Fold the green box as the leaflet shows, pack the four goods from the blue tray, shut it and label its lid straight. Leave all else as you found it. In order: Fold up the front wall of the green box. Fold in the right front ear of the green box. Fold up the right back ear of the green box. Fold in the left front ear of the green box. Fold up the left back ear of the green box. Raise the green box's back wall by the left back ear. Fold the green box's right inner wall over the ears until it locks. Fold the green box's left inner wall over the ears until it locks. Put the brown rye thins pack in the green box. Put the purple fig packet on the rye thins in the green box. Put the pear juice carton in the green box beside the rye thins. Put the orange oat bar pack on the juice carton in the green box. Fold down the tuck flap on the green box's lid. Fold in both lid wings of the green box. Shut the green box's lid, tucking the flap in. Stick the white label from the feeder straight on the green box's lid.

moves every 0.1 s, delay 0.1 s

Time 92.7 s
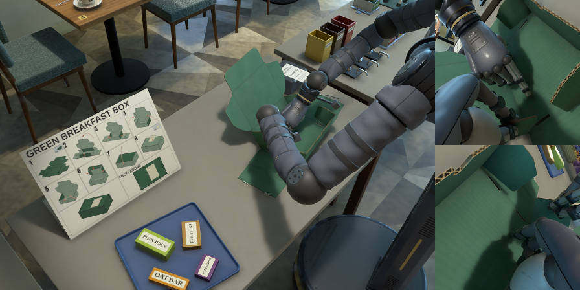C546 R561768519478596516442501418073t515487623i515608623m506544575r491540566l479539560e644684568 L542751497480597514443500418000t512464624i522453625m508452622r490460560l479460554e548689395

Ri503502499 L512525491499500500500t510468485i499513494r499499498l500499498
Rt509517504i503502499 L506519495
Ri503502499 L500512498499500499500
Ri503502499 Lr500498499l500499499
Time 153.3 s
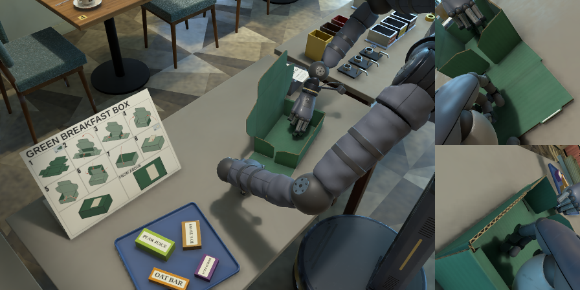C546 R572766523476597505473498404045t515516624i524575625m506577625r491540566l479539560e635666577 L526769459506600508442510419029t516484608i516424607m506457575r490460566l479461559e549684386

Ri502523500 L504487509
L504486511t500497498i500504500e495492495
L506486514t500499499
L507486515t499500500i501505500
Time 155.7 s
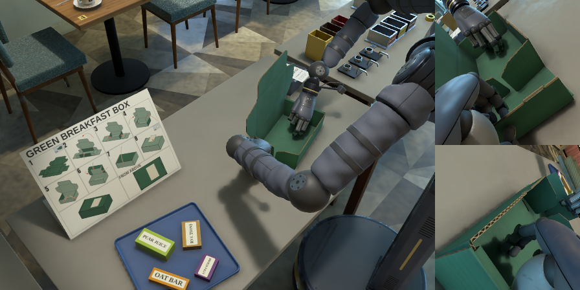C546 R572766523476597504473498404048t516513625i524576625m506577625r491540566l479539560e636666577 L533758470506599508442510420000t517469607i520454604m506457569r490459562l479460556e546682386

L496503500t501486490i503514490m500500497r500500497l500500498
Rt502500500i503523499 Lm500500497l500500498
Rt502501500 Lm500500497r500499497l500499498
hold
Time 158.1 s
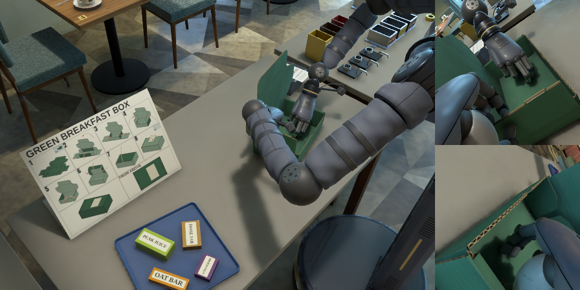C546 R572766521476597504473497404035t513524623i523571623m506576625r490541564l479540558e635666576 L542737485505599509448510415000t517467609i520454607m506455562r490457556l478458551e542678387

Rm500501500 L486507482
Rr500500501 L487509484
L488512486t501490494i503512489
L490510489t500496498i501505497
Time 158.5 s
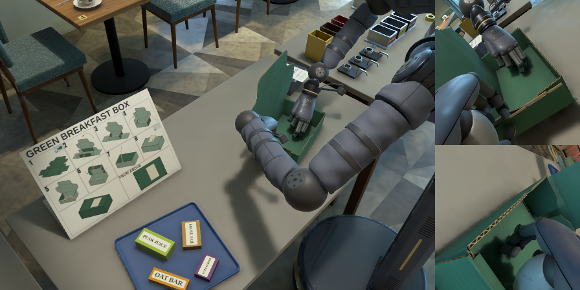C546 R572766521476597504473497404035t513524623i523571623m506577625r490541564l479540558e635666576 L537740477506599510448511415000t517467609i520454607m506455562r490457556l478458551e543676382

L492506492t500501500i500500501
L494501495t500502499i500498501
Rl500499501 L494497496t500503499i499497501
L494490495t500504499i499496500
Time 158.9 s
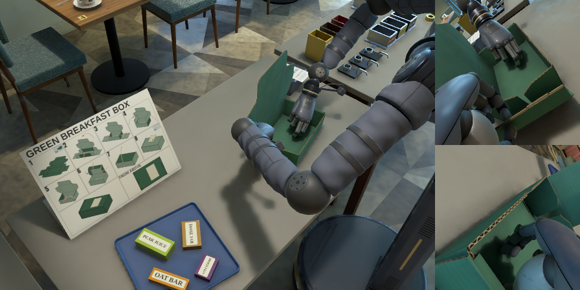C546 R572766521476597504473497404035t513524623i523571623m506577625r490541565l479540558e635667576 L534742473505599509448511415001t517469609i520452608m506455562r490457556l478458551e544676380

L493485491500500499500t500509498i498483500m500501505r500502504l500502504
L490486483504500496500t498515500i497476500m500501504r500501504l500501503
L487491475508500494500t497517508i497475502m500501507r500502507l501502506
L486498471511500493500t497510505i497483502m500500506l500500503e509492481
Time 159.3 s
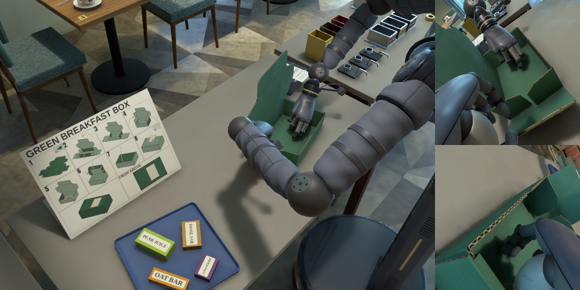C546 R572766521476597504473497404035t513524623i523571623m506577625r490541565l479539559e635667576 L532736468507599512448514416018t517479607i518437608m506456566r490459559l478460554e544672376

L487503473512501492500t500503500m500500506r500500504l500500503e509496486
L491504485t501498496m500500504r500500502l500500502
L495503497502500498500m500501503r500500502
hold
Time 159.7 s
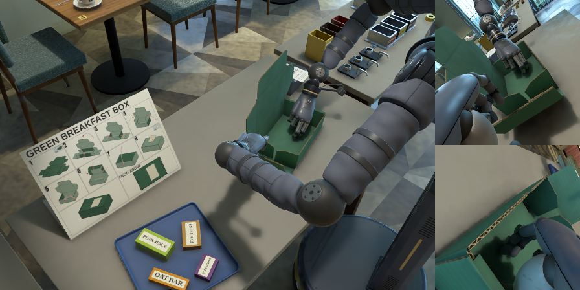C546 R572766521476597504473498404035t513523623i523571623m506577625r490541565l479539559e635667576 L528735457516595526450531419035t515488611i515420610m506456573r490459564l478460558e548669369

Lm500500501r500500501l501500501
Lr500500501
hold
L499502502l500501501
L500502503
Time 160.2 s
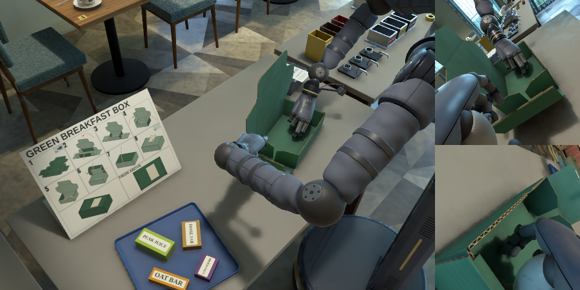C546 R572766521476597504473498404035t513524623i523571623m506577625r490541565l479539559e635667576 L528736457516595526450531419034t515487610i515420610m506456574r490460566l479460559e548670369

hold
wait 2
Lt500501501i500499502
Lt501504507i501493509m499499511
Lt501512513i502484514m498488533
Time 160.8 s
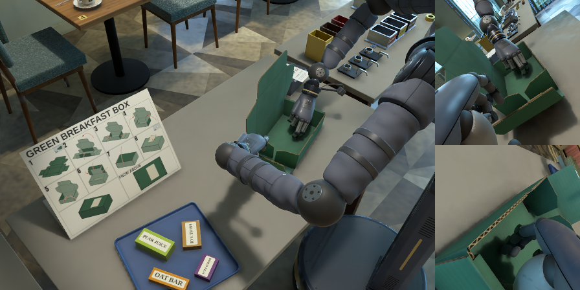C546 R572766521476597504473497404035t513524623i523571623m506577625r490541565l479539559e635667576 L528736458516595526450531419035t515487610i515419611m506456575r490460566l478461560e548670369

Lt500520512i506479511m499459547
Lt498520506i506486505m501446538
Lt501514501i506495501m502451517
Lt500506499i504497499m501472502
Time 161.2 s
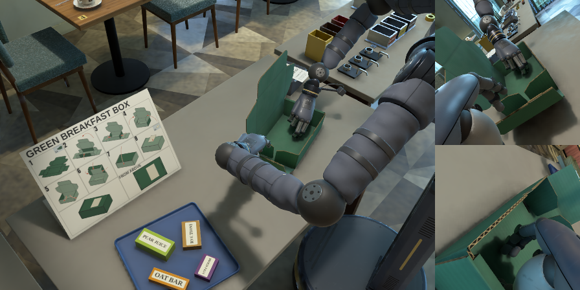C546 R572766521476597504473497404035t513524623i523571623m506577625r490541565l479539559e635667576 L528736458516595526450531419089t515509623i521397625m505412626r490460566l478461560e548670369

Li502497500
hold
Lm500499500
hold
hold
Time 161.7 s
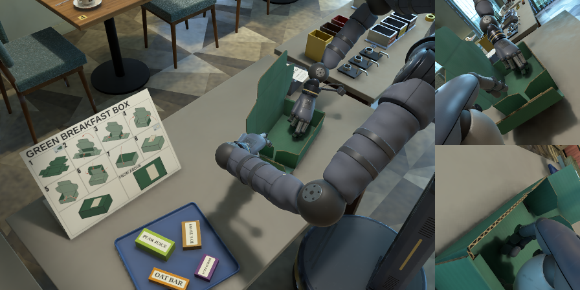C546 R572766521476597504473497404035t513524623i523571623m506577625r490541565l479539559e635667576 L528736458516595526450531419096t516512623i524394624m506394625r490460566l478461560e548670369

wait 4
L492504493500500499500t499488502i500509501m500505500
L487507485501500499500t499482502i500516501m500512500
L485509481502500499500t500483501i500515501m500512500
L486510483502501498500t500488500i500513500m500512500
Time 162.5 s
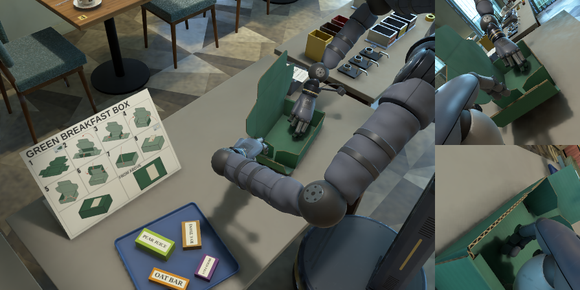C546 R572766521476597504473497404035t513524623i523571623m506577625r490541565l479539559e635667576 L525737453517595528450532420080t515499625i524406625m506402625r490460566l478461560e548670369

L490516491502500498500t500489500i500512500m500512500
L496523499t500493500i500505500m500512500
L500527505501500499500t500495500i500505500m500506500
L501526508501501498500t500495500i500502500m501500500r500500499l500500499
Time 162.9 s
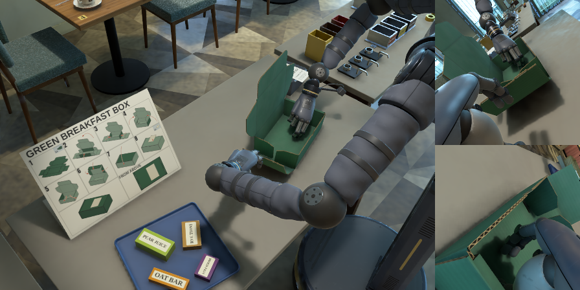C546 R572766521476597504473497404035t513524623i523571623m506577625r490541565l479539559e635667576 L523745449519593530451536421055t515487624i524418625m506417625r490460566l478461560e550673370

L503525510501500498500t500499500m500503500r500501500
L504524512502500499500t500497500i500502500r500500499
L505523513t501491499i500506500m500508499r500499498l501499498e501513514
L506520515501500499500t500501500i500501500m500502500r500499500l501500501e501511514
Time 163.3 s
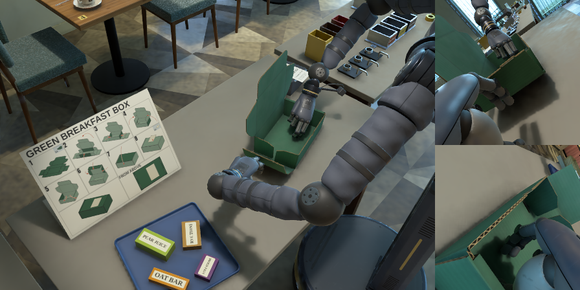C546 R572766521476597504473498404035t513524623i523571623m506577625r490541565l479539559e635666576 L525755453521592533451539422049t515484624i524421625m506420625r490460565l478461559e551681377

L507514518502500499500i500499500r500500501e502510511
L509508520502500499500i500497500
L509496519501500499500t500503500
L508486517m500499500
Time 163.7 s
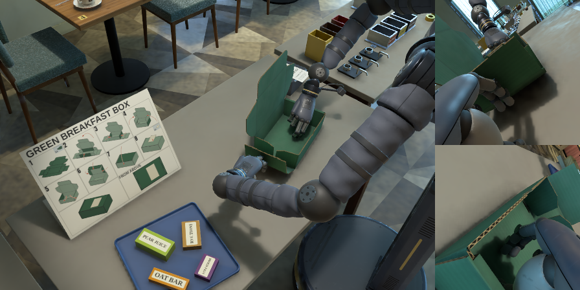C546 R572766521476597504473498404035t513524623i523571623m506577625r490541565l479539559e635666576 L529759460522591536452542423049t515485624i524421625m506421625r490460566l479461560e552685382

L507482516
L507482516
L508484518
L509486519
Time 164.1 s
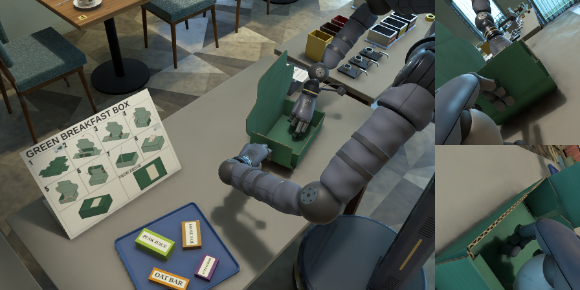C546 R572766521476597504473498404035t513524623i523571623m506577625r490541565l479539559e635667576 L533751466522591536452542423050t515486624i524421625m506421625r490460566l479461560e551683379

L509488521m501498500
L510490522
L511493523e496500505
L511495523
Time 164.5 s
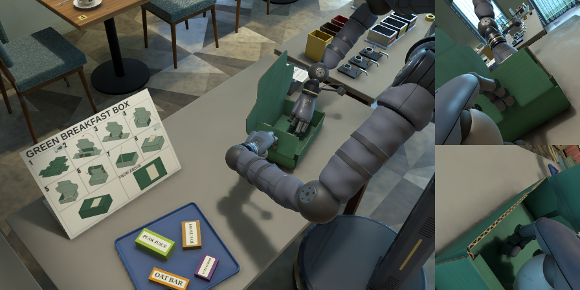C546 R572766521476597504473498404035t513524623i523571623m506577625r490541565l479539559e635667576 L539746474523591536452542423050t515486624i524421625m507420625r490460566l479461560e551683380

L511499524499500500500
L511503524m499500500
L511508523499500500500m499501500
L510513521498500501500t500496500i500503500m499504500
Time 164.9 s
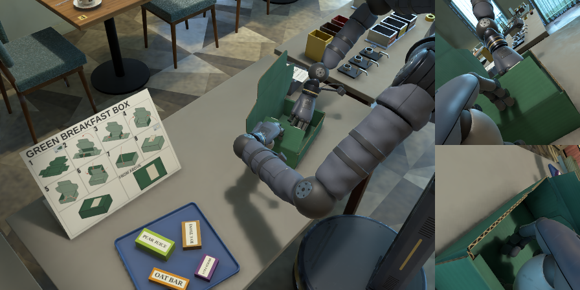C546 R572766521476597504473498404035t513524623i523571623m506577625r490541565l479539559e635667576 L544745484522591535452541423050t515486624i524422625m506420625r490460566l479461560e550684383

L508519517494500503500t500495500i500504500m500504500
L505521513491500506500t500497500i500501500m500500501
L501518508493499509500t500492499i500504500m500502500r500500498l500500498
L499514502497499510500t500494499i500503500r500500497
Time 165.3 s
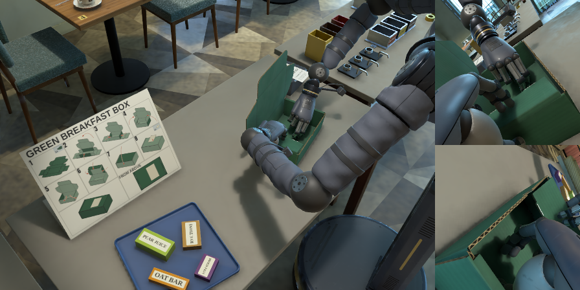C546 R572766521476597504473497404035t513524623i523571623m506577625r490541565l479539559e635667576 L548751489518594528450533420043t515482624i524425625m506424625r490460566l479461560e549687389

L498511499499499510500t500494499m500504499l500500497
L498510499500500509500t500495500i500504500m500503500r500500497l500499498
L497508499501500507500m500503500r500499498
L497506499502500505500t500497500i500504499l500499499
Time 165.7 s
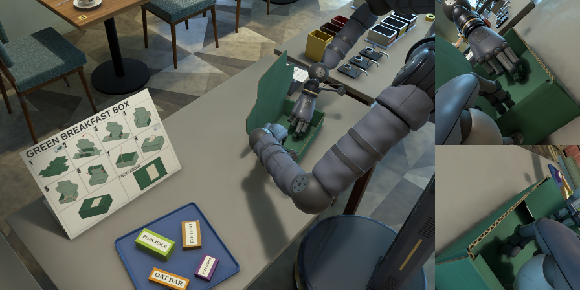C546 R572766521476597504473498404035t513524623i523571623m506577625r490541565l479539559e635667576 L547756489502596527446524419033t515475624i524428625m506428624r490460562l479461557e549687388

L497506499502500505500t500497500i500504500m500503500
L497506499502500505500t500496500i500504500m500503500e501498495
L498506499502500505500t500495499i499504500m500503500r500500499l501500499
L498506499502500505500t501494499i499506499m500504500r500500498
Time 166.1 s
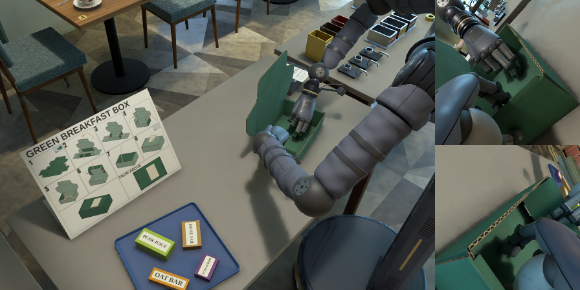C546 R572766521476597504473497404035t513524623i523571623m506577625r490541565l479539559e635667576 L547757488495595530444522420026t515472624i524431625m506431624r490459562l478460556e550686386

L498507499501500505500t501493498m500504499l500500498
L497506499501499505500t501493498i500506499m500504499r500499498
L497506499501500504500t501492498i500507499m500504499l500499498
L497507499501500503500i500508499m500505499r499499498
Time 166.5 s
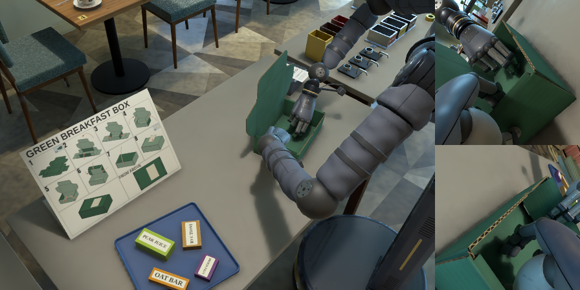C546 R572766521476597504473497404035t513524623i523571623m506577625r490541565l479539559e635667576 L547758487488594533443521420020t515468623i523433625m506434624r490459559l478460554e551686384

Lt501491498i499508498
Lt501490498i499509498m500506498r500499498l500500499
Lr500499498l500499499
Lt502490497l500499499
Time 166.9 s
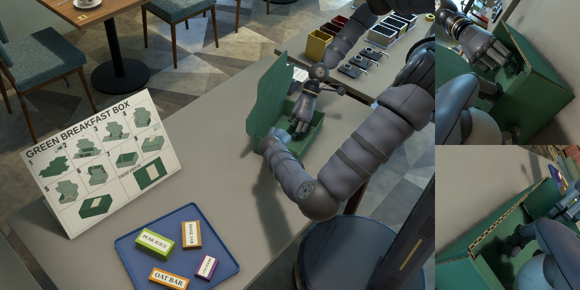C546 R572766521476597504473497404035t513524623i523571623m506577625r490541565l479539559e635667576 L547758487486593534443520420018t515467623i524434625m506435624r490458557l478459552e552686383

hold
Lt502487495i499510497m500507497
L496505500t502486495i499511497m500508497r500500501l501501501
Lt502484495i498513497m499510497r500501502
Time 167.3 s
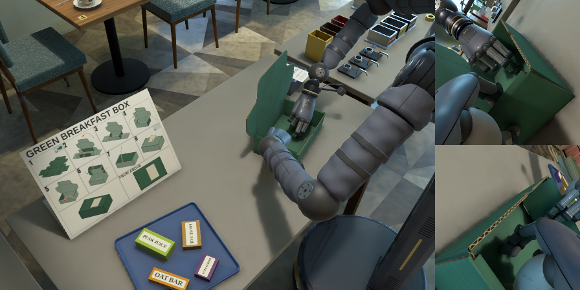C546 R572766521476597504473497404035t513524623i523571623m506577625r490541565l479539559e635667576 L547758487486593534443520420017t515466622i524434625m506435624r490457557l478458552e552686383

L496504499502502496500t503483494m499510496
L495503499506503493500t503482494i498514496m499510496l500501501
L495503499506503493500t503481493m500511495
L495503499505502494500t503479493i498516495m500512495
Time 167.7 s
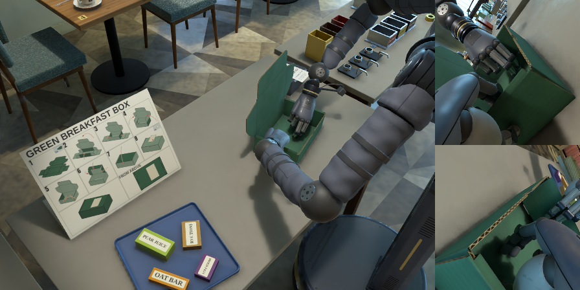C546 R572766521476597504473497404035t513524623i523571623m506577625r490541565l479539559e635667576 L547758487491592538442526423016t515466622i523435625m506436625r490458558l479459553e553687383

L496503500t503478492m500513495
Lt503477491i498517494m499514494
hold
Lt504475490i498518494m499515493l501499500
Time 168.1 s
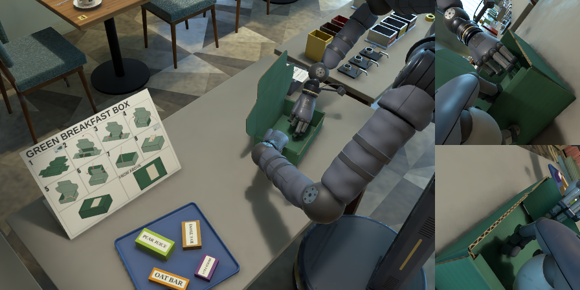C546 R572766521476597504473497404035t513524623i523571623m506577625r490541565l479539559e635667576 L546758487495591542442532425015t515465623i524435626m506436625r490458559l478460553e555689383

hold
L497504501497500498500t504474488i497519493m499515492r500500499l500499499
L497505501495499497500t504473488m499516492
L497506502493499497500t504472487i497520492r500500499
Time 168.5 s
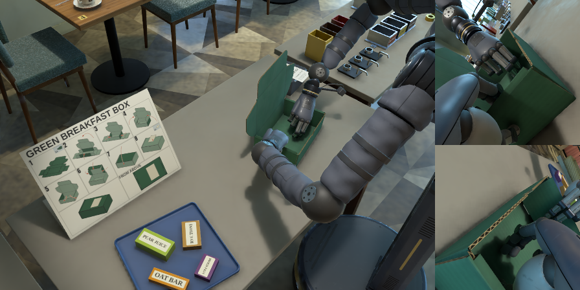C546 R572766521476597504473497404035t513524623i523571623m506577625r490541565l479539559e635667576 L546758487495591541442531424014t515465623i524435626m507437625r490457558l479459553e554689383

L496507502492499497500
L496508502492499497500t505470486m498517491
L496509501492499496500
L496511501492499496500t506468484i497520491r500501501
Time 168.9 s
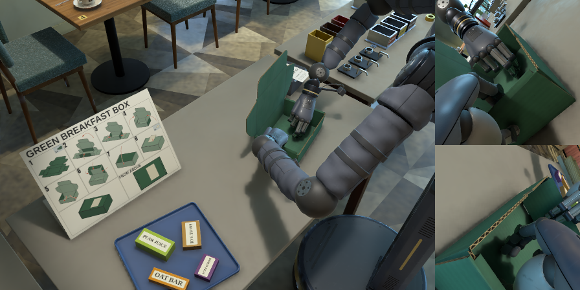C546 R572766521475597504473497404035t513524623i522571623m506577625r490541565l479539559e635667576 L546758487496595531444524421013t515465623i524437625m506438624r490457556l478459552e551687385

L496512502492499496500
L496512501493499496500t506465482i497520492r500500501l501500499e493498510
L495512501494499496500t506464481m500517492e495499508
hold
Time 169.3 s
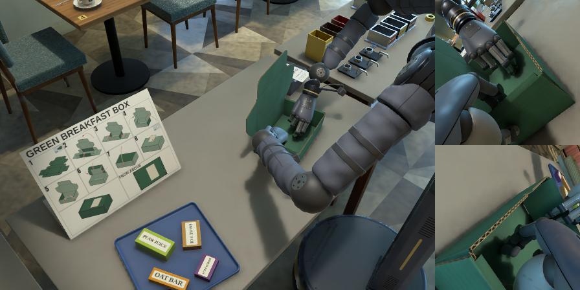C546 R572766521475597505473498404036t513523623i522571623m506577625r490541565l479539559e635667576 L547758487496597524445518418012t514465623i524438625m506439624r490457554l478459552e548685388

hold
L496513500
hold
L496513500497500496500t505466483i497518493m497515493l500499500
L496514500496500496500t504473488i497514495m498511495r500500501
L496515500494500497500t503479492i498511496m499508497
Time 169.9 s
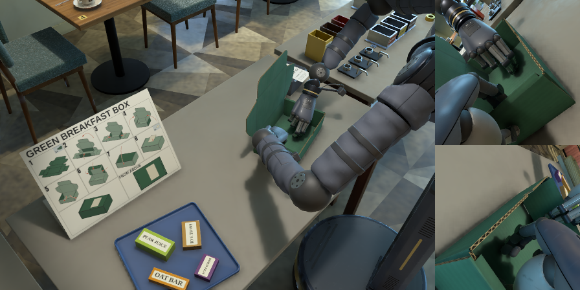C546 R572766521475597505473498404036t513523623i522571623m506577625r490541565l479539559e635667576 L547758487496597523446517418012t514465623i524438625m507439623r490457554l478458551e547684388

L496516500494499497500t503483494i498509497m500506498
L496516500494499497500t502486495i499508497m499505498
L496517500493500497500t502488496i499507498m499504499
L496518500493500497500t502489497i499506498
